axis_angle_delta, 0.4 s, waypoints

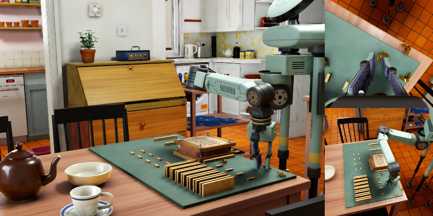R 422 365 784, -11 -13 -98, -78 63 0, 20. Base. Camera 946 1600 1199, -14 -98 -16, -99 15 -2

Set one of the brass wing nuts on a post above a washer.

position: 0.0 0.0 0.0; gripper: 0.8
base: 0.0 0.0 0.0
